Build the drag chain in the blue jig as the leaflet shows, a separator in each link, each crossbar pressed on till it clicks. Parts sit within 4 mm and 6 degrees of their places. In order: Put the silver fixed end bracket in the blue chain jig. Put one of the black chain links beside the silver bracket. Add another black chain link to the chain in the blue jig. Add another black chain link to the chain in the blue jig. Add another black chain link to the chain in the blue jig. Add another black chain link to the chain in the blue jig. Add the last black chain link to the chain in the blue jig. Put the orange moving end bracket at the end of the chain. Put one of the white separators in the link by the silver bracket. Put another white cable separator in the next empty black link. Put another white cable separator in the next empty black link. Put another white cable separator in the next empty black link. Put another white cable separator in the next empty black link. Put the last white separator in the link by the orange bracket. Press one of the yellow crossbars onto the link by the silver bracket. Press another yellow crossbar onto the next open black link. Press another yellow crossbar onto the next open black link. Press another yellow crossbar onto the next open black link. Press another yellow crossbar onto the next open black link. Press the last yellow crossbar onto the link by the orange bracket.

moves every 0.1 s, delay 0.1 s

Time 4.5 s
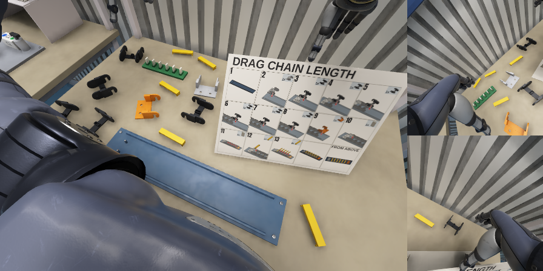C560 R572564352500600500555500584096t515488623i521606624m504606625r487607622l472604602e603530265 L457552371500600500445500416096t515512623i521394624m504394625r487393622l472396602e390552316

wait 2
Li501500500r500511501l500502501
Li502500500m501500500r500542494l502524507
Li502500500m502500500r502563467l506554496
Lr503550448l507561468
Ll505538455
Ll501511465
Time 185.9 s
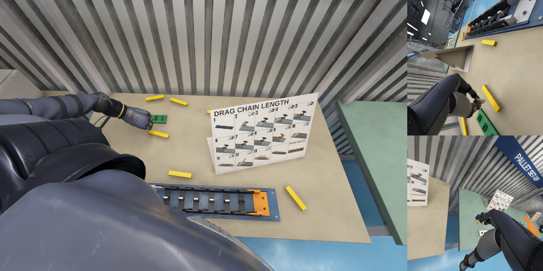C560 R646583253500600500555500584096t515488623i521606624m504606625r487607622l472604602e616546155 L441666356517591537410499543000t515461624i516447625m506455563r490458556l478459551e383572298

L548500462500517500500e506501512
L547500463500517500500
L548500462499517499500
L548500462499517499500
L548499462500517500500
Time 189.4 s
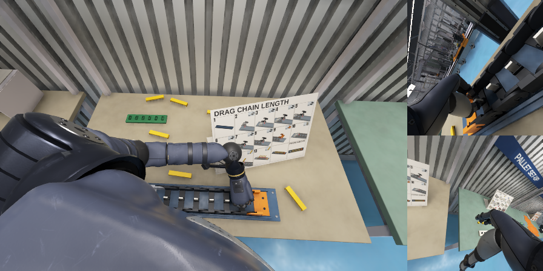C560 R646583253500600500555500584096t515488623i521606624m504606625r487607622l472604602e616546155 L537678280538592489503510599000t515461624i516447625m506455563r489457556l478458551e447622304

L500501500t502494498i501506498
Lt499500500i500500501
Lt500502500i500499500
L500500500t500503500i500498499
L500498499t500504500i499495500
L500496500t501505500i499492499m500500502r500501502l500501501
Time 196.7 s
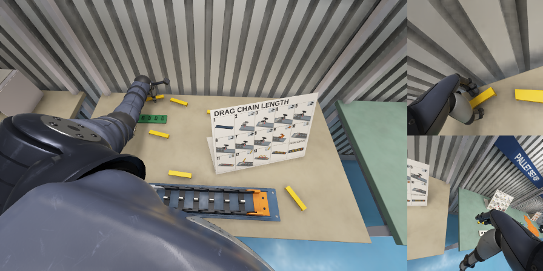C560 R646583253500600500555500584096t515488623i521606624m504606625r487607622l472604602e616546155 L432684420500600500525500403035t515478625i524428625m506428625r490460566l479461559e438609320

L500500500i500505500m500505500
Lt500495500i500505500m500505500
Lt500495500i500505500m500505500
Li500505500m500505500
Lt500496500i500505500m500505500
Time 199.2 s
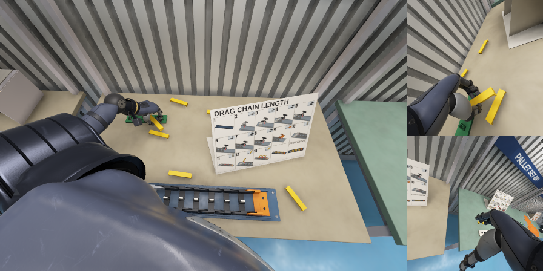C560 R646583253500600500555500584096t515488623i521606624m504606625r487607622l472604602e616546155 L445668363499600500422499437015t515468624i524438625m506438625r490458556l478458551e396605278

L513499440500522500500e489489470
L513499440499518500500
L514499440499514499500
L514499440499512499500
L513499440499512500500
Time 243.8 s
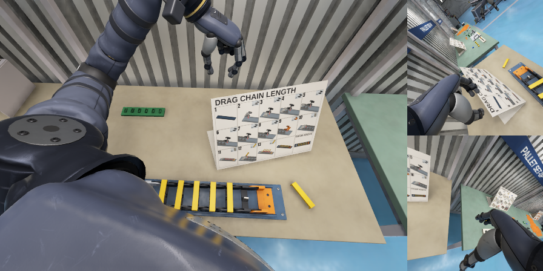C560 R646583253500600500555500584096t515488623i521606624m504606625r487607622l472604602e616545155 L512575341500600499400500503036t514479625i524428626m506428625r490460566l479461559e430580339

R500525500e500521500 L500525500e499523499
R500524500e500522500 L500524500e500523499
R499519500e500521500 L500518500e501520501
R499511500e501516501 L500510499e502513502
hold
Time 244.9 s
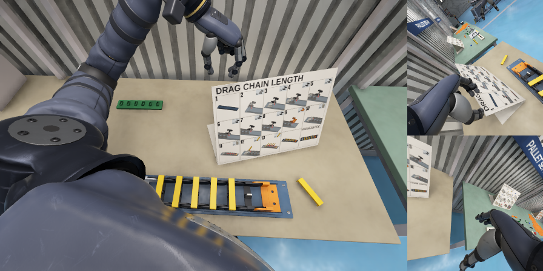C560 R646583253500600500555500584096t515488623i521606624m504606625r487607622l472604602e616546155 L512575341500600499400501503036t514479625i524428626m506428625r490460566l479461559e431581339

L517515487501497501500
L526522482501495500500
L532528478500494500500
L537531474500493500500
L539533473500493499500
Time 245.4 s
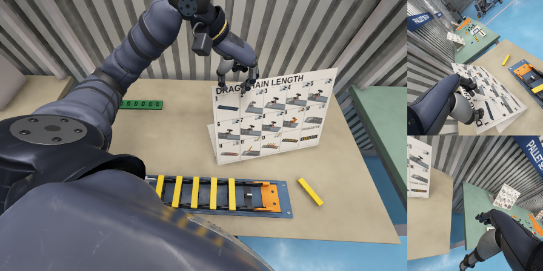C560 R646583253500600500555500584096t515488623i521606624m504606625r487607622l472604602e616546155 L524586332499600500400499495036t514479625i524428626m506428625r490460566l479461559e441588338

L540534472500493499500
L540533472500492500500
L539533472501492500500
L539534473501493499500
L540534473500493499500
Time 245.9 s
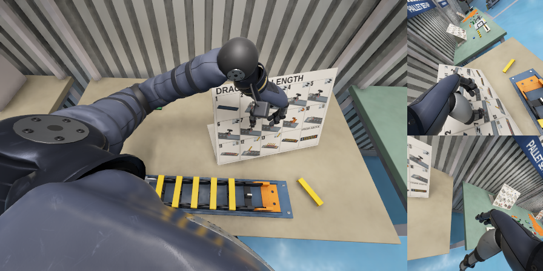C560 R646583253500600500555500584096t515488623i521606624m504606625r487607622l472604602e616546155 L544602318499600500402499482036t514479625i524428626m506428625r490460566l479461559e456597334

L540534473500492500500
L539534472500492500500
L540534472500492499500
L540534473501492499500
L539534473501493500500
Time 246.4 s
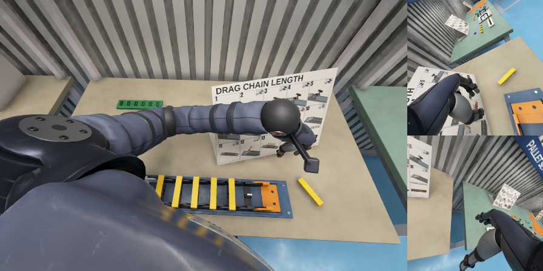C560 R646583253500600500555500584096t515488623i521606624m504606625r487607622l472604602e616546155 L566621303499600500405499468036t514479625i524428626m506428625r490460566l479461559e475607322

L539534473500493500500
L538533474500493499500
L534531476500493499500e529497483
L527526482500494500500e525487497
L519519490500496500500e519486502
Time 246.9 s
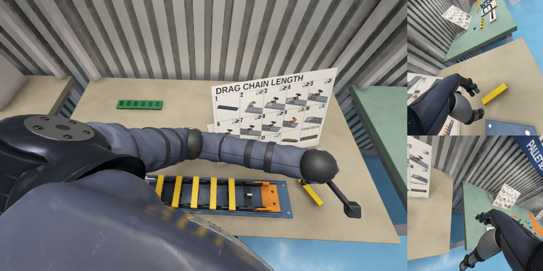C560 R646583253500600500555500584096t515488623i521606624m504606625r487607622l472604602e616546155 L586639288499600500410499456036t514479625i524428626m506428625r490460566l479461559e492611308

L510512495500498499500e510492502
Le503497502
L500501500
hold
hold
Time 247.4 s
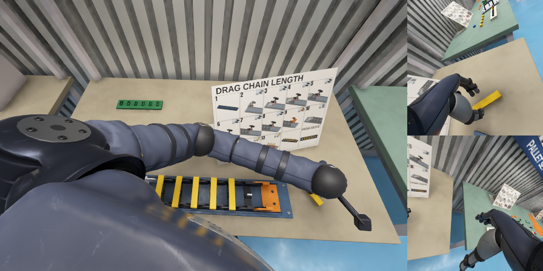C560 R646583253500600500555500584096t515488623i521606624m504606625r487607622l472604602e616546155 L592644285500600500412500453036t514479625i524428626m506428625r490460566l479461559e498607309

L502507500e502496503
L503515500500499500500e504493505
L503519500e505493505
L502520499e504494504
L501518500e502497502
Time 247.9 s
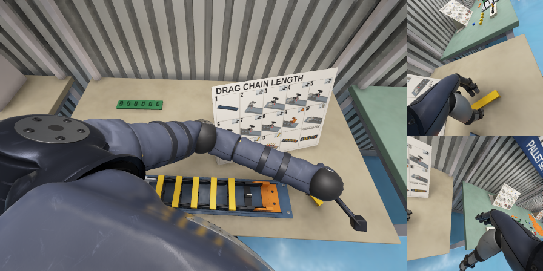C560 R646583253500600500555500584096t515488623i521606624m504606625r487607622l472604602e616546155 L593650285500600500412500452036t514479625i524428626m506428625r490460566l479461559e499605310

L500514500
L499507500
hold
hold
L500500500t501493500i499506500m500505500
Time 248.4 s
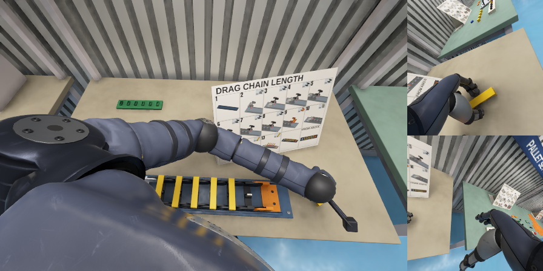C560 R646583253500600500555500584096t515488623i521606624m504606625r487607622l472604602e616546155 L593656285500600500412500452036t514479625i524428626m506428625r490460566l479461559e499604310

hold
Lt500493500i500506500m500505500
Lt500494500i500506500m500505500
Lt500495500i500506500m500505500
Lt500494500i500507500m500505500
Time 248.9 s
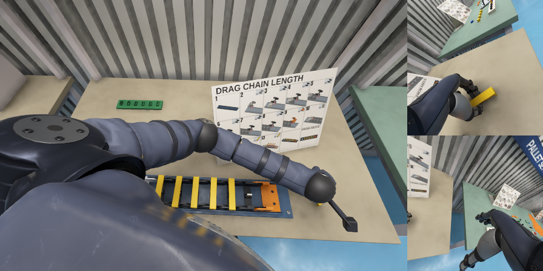C560 R646583253500600500555500584096t515488623i521606624m504606625r487607622l472604602e616546155 L593656285500600500412500452018t515470625i524437626m506436626r490460566l479461559e499604310

Lt500499499i500502499m500506499
Lt500495498i500504498m500502499
Lt501488496i499506498m500504498r500500499l500500499
Lt502480494i498509497m500505497r500500497l500500497
L500499500t502479494i498510497m500507497l501500497
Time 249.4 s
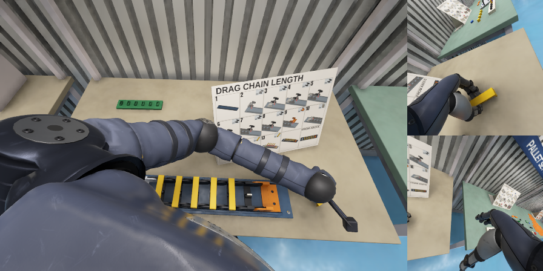C560 R646583253500600500555500584096t515488623i521606624m504606625r487607622l472604602e616546155 L593656285500600500412500452016t515469624i524439626m506438625r490460565l479461559e499604310

L500498500t502481494m499508497r500500497
L499494500r500500497l501499498
L498488500l500500498
L492480500500501500500r500500497l500500498
L482472499500502500500t503482494l500500498e493489519
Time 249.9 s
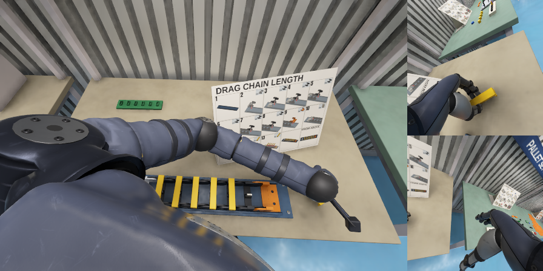C560 R646583253500600500555500584096t515488623i521606624m504606625r487607622l472604602e616546155 L593652285500600500412500452015t515468624i524439626m506438625r491460561l479461555e499604311

L469470498500504500500r499500497l500499498e484489526
L456475497500507501500e473495526
L446485496500509501500e463499525
L443493495500512501500r500499499l500499499e456499524
L442497495500516501500e452496523
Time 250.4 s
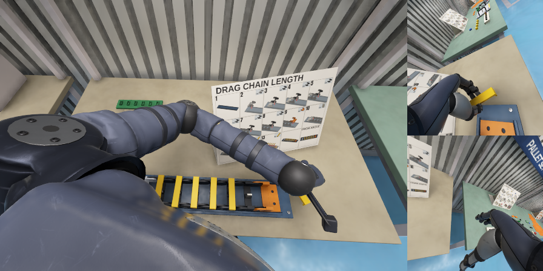C560 R646583253500600500555500584096t515488623i521606624m504606625r487607622l472604602e616546155 L568639283500600501406501465015t515468624i524439626m506438625r490460558l478459552e482601326

L442498495499520501500e448490524
L444498495499521501500r500499499l500499499e449486523
L449498495500521501500
L462502496500517500500
L478509498499510500500r500498499
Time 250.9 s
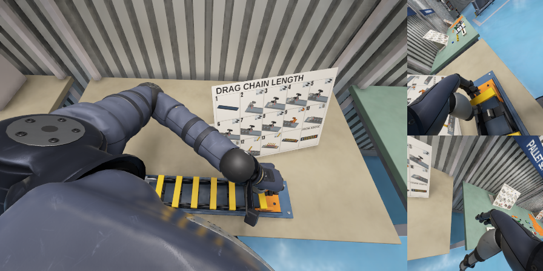C560 R646582253500600500555500584096t515488623i521606624m504606625r487607622l472604602e616546155 L541639280501600501400501500015t515468624i524439626m506438625r490458556l478458551e458594336

L491511499499504501500
L498506500
L500502500
hold
hold
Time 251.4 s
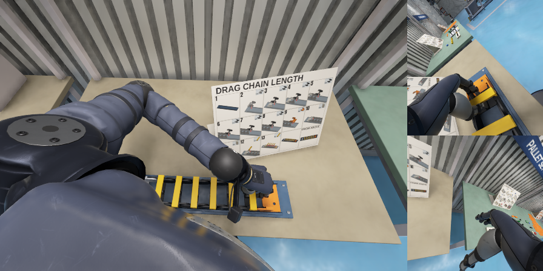C560 R646583253500600500555500584096t515488623i521606624m504606625r487607622l472604602e616546155 L539642280500600500400500504015t515468624i524439626m506438625r490457556l478458551e454594336

L499503500500499499500
R500500500 L498507500
L499509500499499499500
L500508500
L500507500
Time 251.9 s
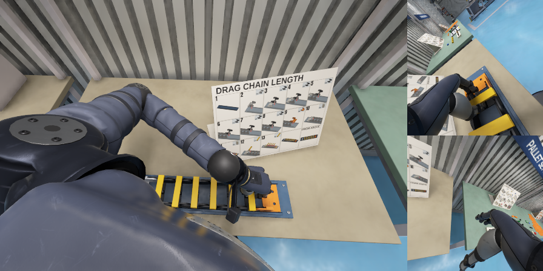C560 R646583253500600500555500584096t515488623i521606624m504606625r487607622l472604602e616546155 L538645280501600499400501502015t515468624i524439626m506438625r490457556l478458551e452596334

L500506500
L499505500
L499504500
L500504500
hold
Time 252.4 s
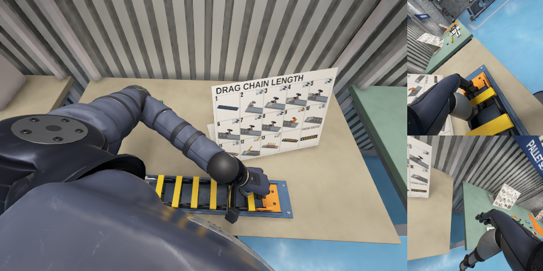C560 R646583253500600500555500584096t515488623i521606624m504606625r487607622l472604602e616546155 L538647280501600499400501502015t515468624i524439626m506438625r490457556l478458551e451597334

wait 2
L500501500t501491497i499505498m500504498
L500499500t500499500i500499500m500500501
L500498500t500501500i500498500m500498500
L499496499t500502500i500497500m500497500
L499492499t500503500i500497500m500496500
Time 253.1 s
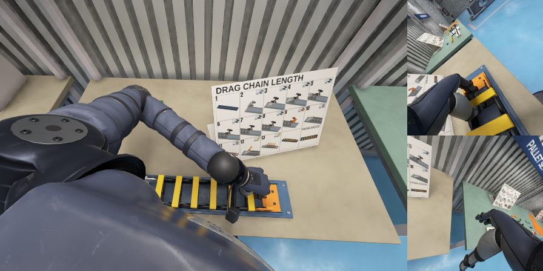C560 R646583253500600500555500584096t515488623i521606624m504606625r487607622l472604602e616546155 L538646280501600499400501502019t515470625i524437626m506437626r490457556l478458551e451597334

L500485500t500507500i500492500m500493500r500501502l500501501
L500473501t500508500i500492500m500493500r500504504l501503503e508487509
L501461500t500505500r500501505l500501504e513481512
L501456500500500501500r500501503l500501503
L500458500r500499504l501501505
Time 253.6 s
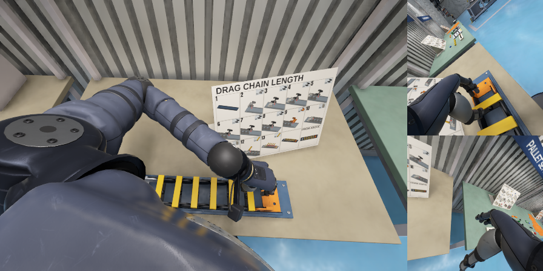C560 R646583253500600500555500584096t515488623i521606624m504606625r487607622l472604602e616546155 L539633280501600499400501502035t514478625i524428626m506428625r490459560l478460554e455592337

L499467500501500501500m501500500
L500478500r500499503l501500504
L500489500r500500502
L500496500
hold
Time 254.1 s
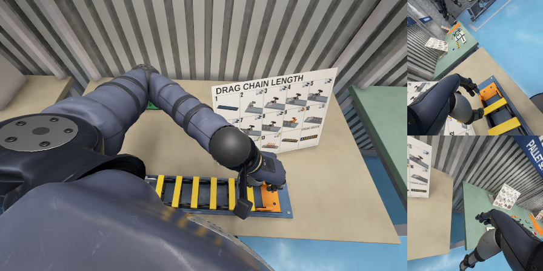C560 R646583253500600500555500584096t515488623i521606624m504606625r487607622l472604602e616546155 L538620280500600500400500502036t514478625i524428626m507428625r490459565l479461559e461585341

Lr500501501
hold
hold
hold
hold
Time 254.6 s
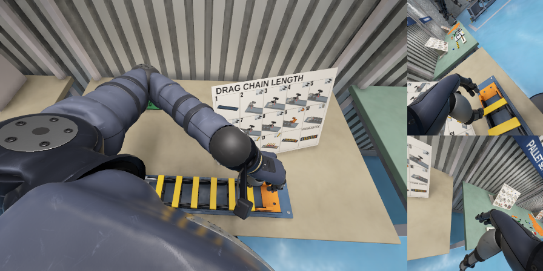C560 R646583253500600500555500584096t515488623i521606624m504606625r487607622l472604602e616546155 L538620280500600500400500502036t514478625i524428626m507428625r490459566l479461560e461585341

hold
hold
hold
hold
hold
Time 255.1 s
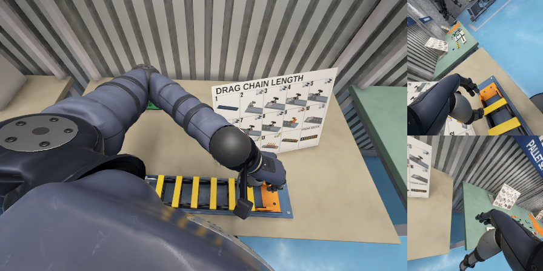C560 R646583253500600500555500584096t515488623i521606624m504606625r487607622l472604602e616546155 L538620280500600500400500502036t514478625i524428626m507428625r490459566l479461560e461585341

done
